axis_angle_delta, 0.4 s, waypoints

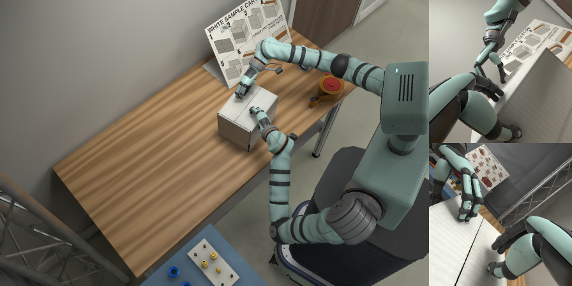R 584 -101 192, 7 36 -93, 15 92 37, 18, tips 7 20 103, 17 49 106, 4 52 106. L 488 -51 165, 48 -29 -83, -70 44 -56, 55, tips 12 -6 104, 18 -74 105, 3 -74 106. Base. Camera 148 694 1419, 29 -40 -87, -84 -54 -4

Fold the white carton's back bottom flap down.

right position: 0.2 0.3 -1.1; rotation: 0.51 0.86 0.05 0.6; gripper: 0.4; thumb: 0.5 0.6 0.1; index: 0.0 -0.7 0.0; middle: 0.0 -0.9 -0.1
left position: 0.3 0.1 -0.7; rotation: 0.33 0.94 0.06 1.3; gripper: 4.1; thumb: 0.0 0.1 0.0; index: 0.0 0.0 0.0; middle: 0.0 0.9 0.0
base: 0.0 0.0 0.0
